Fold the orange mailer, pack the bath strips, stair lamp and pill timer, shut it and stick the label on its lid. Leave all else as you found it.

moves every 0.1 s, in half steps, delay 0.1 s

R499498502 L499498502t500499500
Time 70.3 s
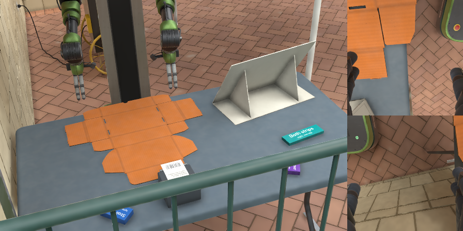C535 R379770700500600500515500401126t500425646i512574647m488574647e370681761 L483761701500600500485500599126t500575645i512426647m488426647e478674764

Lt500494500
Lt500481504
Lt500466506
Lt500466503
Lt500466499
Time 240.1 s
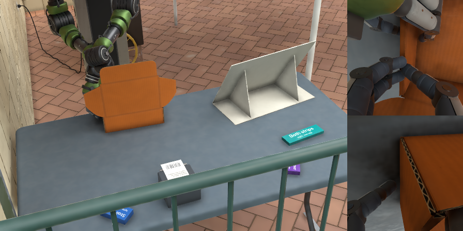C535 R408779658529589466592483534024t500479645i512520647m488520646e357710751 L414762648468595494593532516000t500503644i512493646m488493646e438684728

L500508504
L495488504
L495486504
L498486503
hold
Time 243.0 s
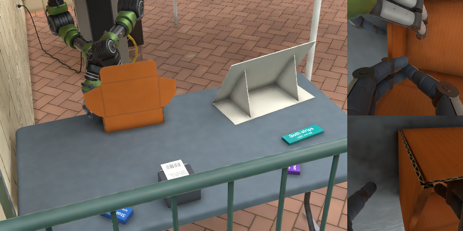C535 R408773658529589466592483534085t500449646i512550647m488550647e356710752 L423755649470595495594531516000t500504645i512495646m488495646e443690733

R473412464503478502500 L573484553492498495500
R455460420508456503500 L576480582485496491500
R444498385509436505500 L579478608478492486500
R440514373504424505500 L580476618476492485500
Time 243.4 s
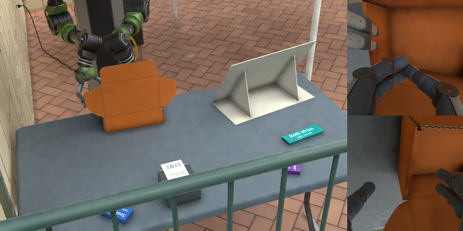C535 R404757653532590471588482544087t500448646i512551647m488551647e356710750 L436752657472596491594529516000t500504645i512495646m488495646e448698745

R439520370496420502500 L581476621474492484500
R440520369490420501500 L581476621474492484500
R451518363483430504500 L579478619474492484500
R466512361481444507500 L579478619476492485500
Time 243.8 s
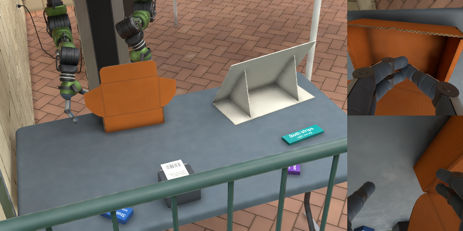C535 R395760632540591489560483578087t500448646i512551647m488551647e358707735 L449748676481595476596524517000t500504645i512495646m488495646e453708771

R501506366483464513500 L580478618476492485500
R531498378485480517500 L580476618474492484500
R539496418 L582476619474490484500
R527496460493496507500 L582478619474492484500
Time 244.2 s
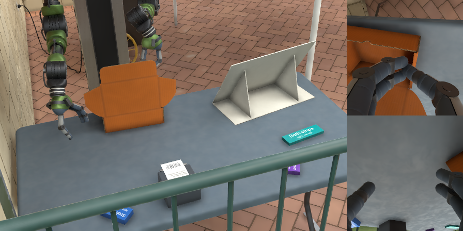C535 R392762609537592491539493592087t500448646i512551647m488551647e360699715 L463744695490592462597518518000t500504645i512495646m488495646e456710797

L580478618474492484500
R503498499 L574478612476492485500
L551484581484494488500
hold
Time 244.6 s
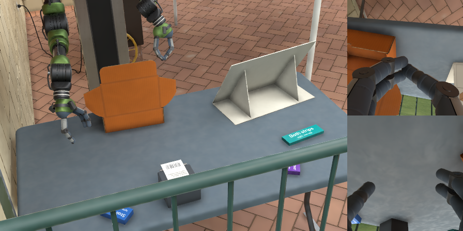C535 R396761604534593489537497593087t500448646i512551647m488551647e362696710 L477740714500586448597512521000t500504645i512495646m488495646e454705825

hold
hold
hold
R501498503
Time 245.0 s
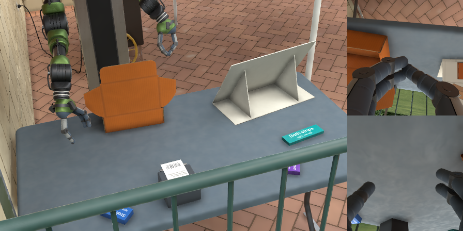C535 R396762604535593489537497593087t500448646i512551647m488551647e363696709 L481739719503584445597510522000t500504645i512495646m488495646e451702831

L500498504
hold
R500496504
R497496505
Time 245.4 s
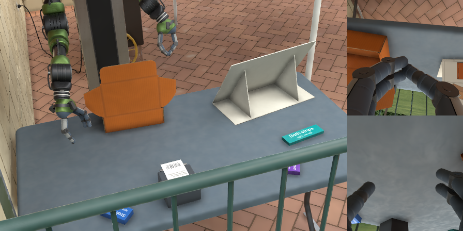C535 R396761604535593489537497593087t500448646i512551647m488551647e363696709 L481739720503584445597510522000t500504645i512495646m488495646e451702831

hold
R498498503
hold
hold
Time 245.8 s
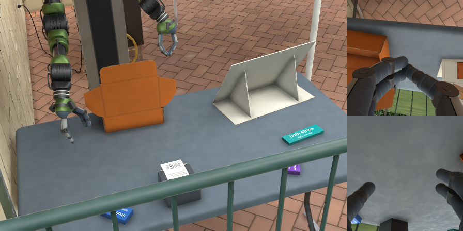C535 R395761604535593489537497593087t500448646i512551647m488551647e362696710 L481739720503584445597510522000t500504645i512495646m488495646e451702831

hold
B505500500
B512500501
B520501501
B528501501
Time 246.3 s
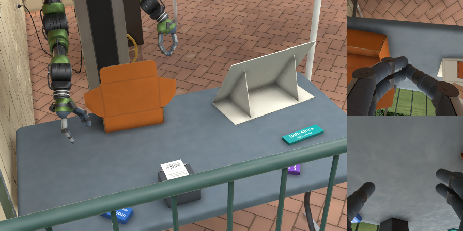C535 R396761603535593489537497593087t500448646i512551647m488551647e363696708 L481739718504584445597510522000t500504645i512495646m488495646e452702829

B535501502
B541501502
B546502502
B551502503
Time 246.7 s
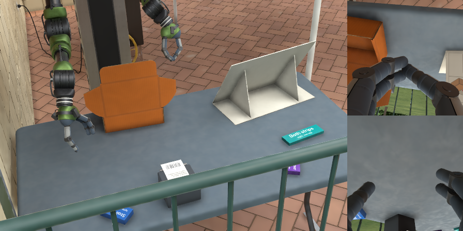C535 R402761588535593489537497593087t500448646i512551647m488551647e368696694 L487739704504584445597510522000t500504645i512495646m488495646e456702815

B555502503
B557502503
B558502503
B559502503
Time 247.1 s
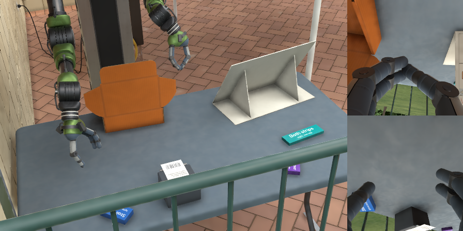C535 R412761566535593490536497593087t500448646i512551647m488551647e377696671 L495739682504584445597510523000t500504645i512495646m488495646e464702793

B558502503
B556502503
B553502503
B550502503
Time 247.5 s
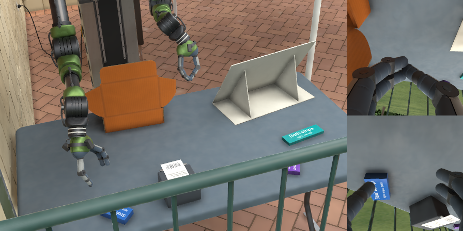C535 R422762542535593490535497594087t500448646i512551647m488551647e387696647 L505739659505584446597510524000t500504645i512495646m488495646e473702770

B545501502
B539501502
B533501502
B526501501
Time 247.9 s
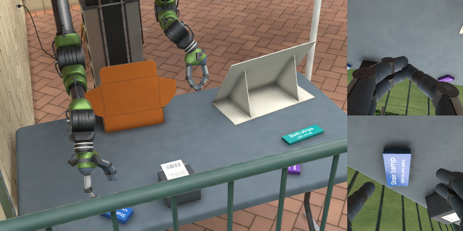C535 R431762523535593490534497594087t500448646i512551647m488551647e394696628 L513739640505584446596510525000t500504645i512495646m488495646e479702752

B518501501
B510500501
hold
hold
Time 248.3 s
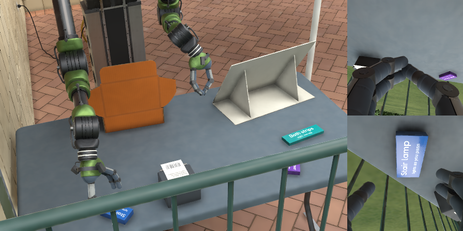C535 R435762515535593491534497594087t500448646i512551647m488551647e398696620 L516739633505584446596510525000t500504645i512495646m488495646e482701744

hold
hold
hold
hold
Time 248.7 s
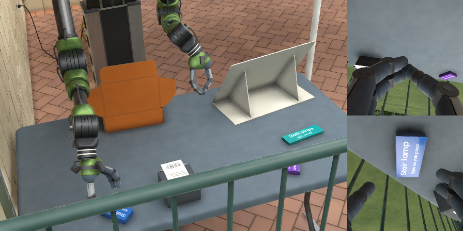C535 R434761515535593490534497594087t500448646i512551647m488551647e398696619 L516739633505584445596510525000t500504645i512495646m488495646e482702744

hold
hold
hold
hold
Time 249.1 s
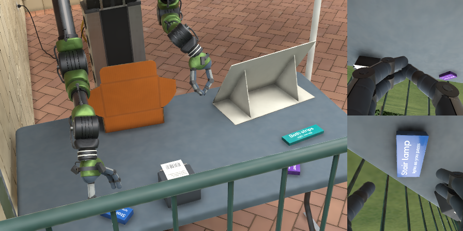C535 R435761515535593490534497594087t500448646i512551647m488551647e398696619 L516739633505584446596510525000t500504645i512495646m488495646e482702744

hold
hold
R512494511493516493500
R523490520487530487500
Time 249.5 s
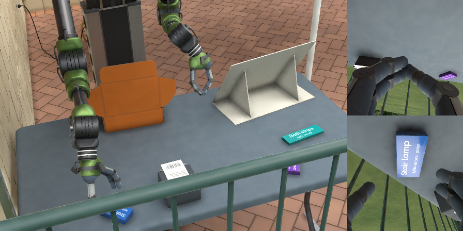C535 R435761515535593490535497594087t500448646i512551647m488551647e398696619 L516739633505584446596510525000t500504645i512495646m488495646e482702744

R522492522487528487500
hold
hold
hold
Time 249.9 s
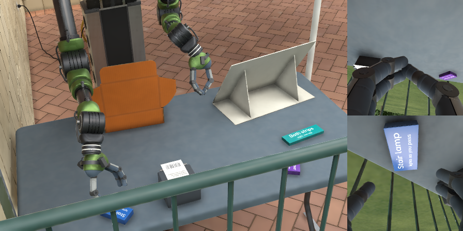C535 R438760517539590479547500588087t500448646i512551647m488551647e398700626 L516739633505584446596510525000t500504645i512495646m488495646e482702744

hold
hold
hold
R499526504t500504500i500496500m500496500
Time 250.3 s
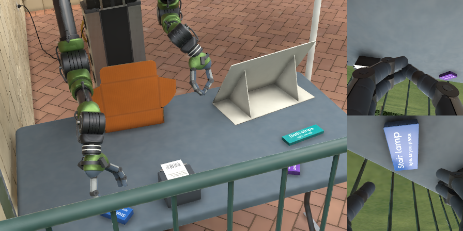C535 R438760517539590479547500588087t500448646i512551647m488551647e398700626 L516739633505584446596510525000t500504645i512495646m488495646e482702744

R501556506t500505500i500495500m500495500
R502580504t500505500m500495500
R501584503500498500500t500501500i500499500m500499500
R501576503t500505500i500496500m500496500
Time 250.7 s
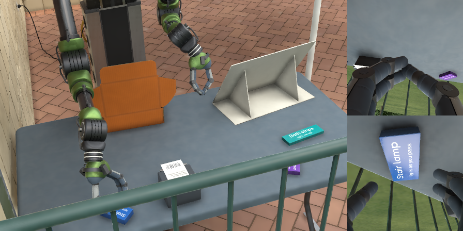C535 R438770517539590480547500588078t500452646i512547647m488547647e398699625 L516739633505584446596510525000t500504645i512495646m488495646e482702744

R499564504t500502500i500498500m500498500
R499540504t500505500i500496500m500496500
Rt500499500i500499500m500499500
Rt500499500
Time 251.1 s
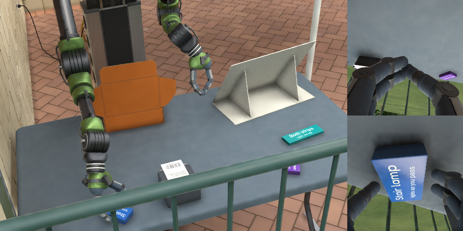C535 R438780518539590480546500589071t500456646i512544647m488544647e400697621 L516739633505584446596510525000t500504645i512495646m488495646e482702744

hold
Ri500501500
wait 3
R498500499
hold
Ri500501500
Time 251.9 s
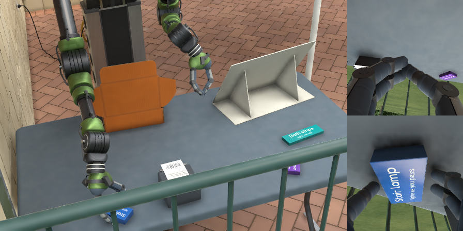C535 R438780518539590480546500589073t500455646i512544647m488544647e400696620 L516739633505584446596510525000t500504645i512495646m488495646e482702744

hold
hold
Rt500505500i500495500m500495500
hold
Rt500505500m500495500
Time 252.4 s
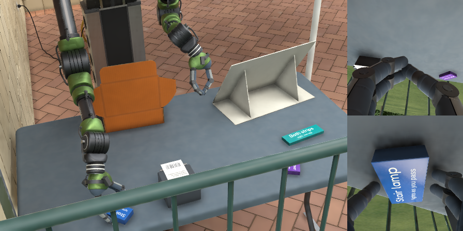C535 R438780518539590480546500589069t500457646i512544646m488542647e400696620 L516739633505584446596510525000t500504645i512495646m488495646e482702744

Rt500505500i500495500m500495500
Rt500505500i500495500m500495500
Rt500505500i500495500m500495500
Rt500505500i500495500m500495500
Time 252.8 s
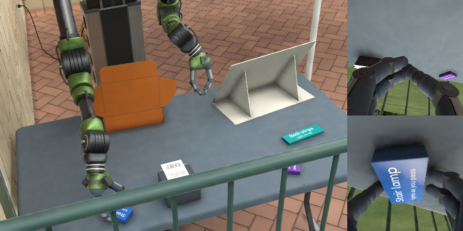C535 R438780518539590480546500589059t500463646i512541646m488536647e400696620 L516739633505584446596510525000t500504645i512495646m488495646e482702744

Rt500505500i500495500m500495500
Rt500500499i500495500m500499500
Rt500499500i500495500m500501500
Ri500495500
Ri500495500
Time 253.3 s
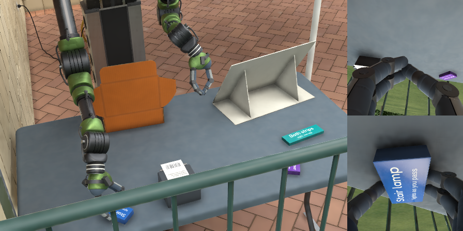C535 R438780518539590480546500589055t500464645i512537646m488535647e400696620 L516739633505584446596510525000t500504645i512495646m488495646e482702744

Ri500495500
Ri500495500
hold
Ri500500501
Rt500506499i500497500m500496500
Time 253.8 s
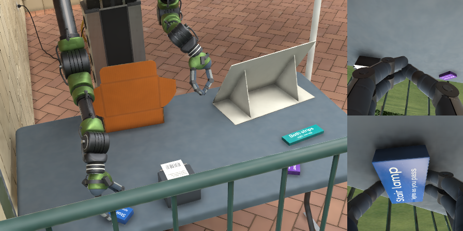C535 R438780518539590480546500589054t500464646i512534646m488535647e400696620 L516739633505584446596510525000t500504645i512495646m488495646e482702744

Rt500511498i500493499m500492499
Rt500514497i500489498m500489498
hold
Rt500513498i500487498m500488498
hold
R500492500
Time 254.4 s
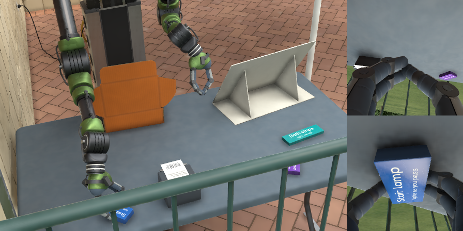C535 R438780518539590480546499589050t500467645i512534646m488534647e400696620 L516739633505584446596510525000t500504645i512495646m488495646e482702744

R500478500t500512497
R500448500
R499412502
R498406503
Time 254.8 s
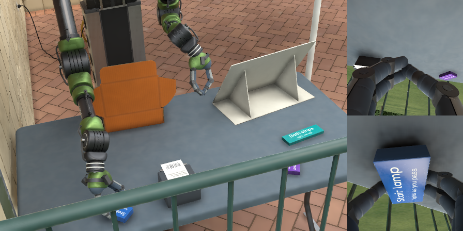C535 R438777517539590480546500589049t500467645i512533647m488533647e399697621 L516739633505584446596510525000t500504645i512495646m488495646e482702744

R499434504
hold
R500490500
hold
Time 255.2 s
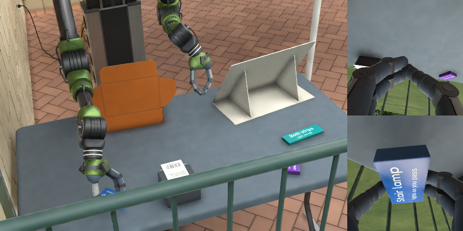C535 R438766518539590480546500589049t500467645i512533647m488533647e398699625 L516739633505584446596510525000t500504645i512495646m488495646e482702744

hold
R494498542503500495500 Li500502500
R489500582505500489500 Lt500509502i500491502m500491502
R484502614508500484500 Lt500525503i500475502m500475502
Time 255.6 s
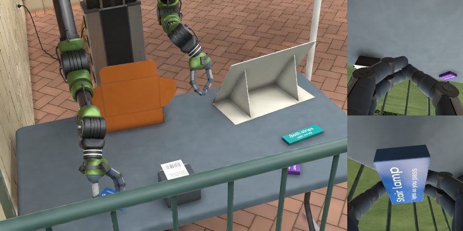C535 R438765518540590480546499589049t500467645i512533647m488533647e398700626 L516739633505584446596510525000t500504645i512495646m488495646e482702744

R483500623509498482500 Lt500536502i500461501m500461501
R481500625511498481500 Lt500535499m500469499
R484502624511498481500 Lt500524498i500477498m500477498
R484504624512498482500
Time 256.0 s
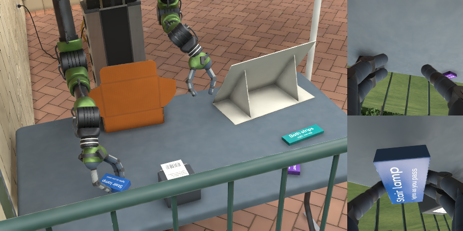C535 R435765538548586485546490589049t500467645i512533647m488533647e391707644 L516739633505584446596510525058t500538647i512462649m488462649e482702744

R483502623512498482500
R481502625512498482500
R483502619509498482500
R489500584506498487500
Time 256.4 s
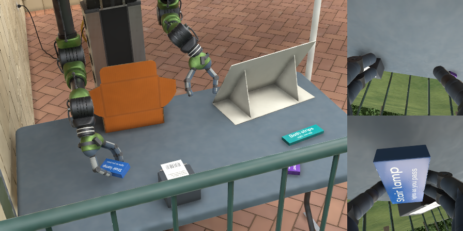C535 R433766559557582491543480588049t500467645i512533647m488533647e386710663 L516739633505584446596510525081t500550646i512451647m488451647e482702743

R494500544
R497498515502500497500
hold
hold
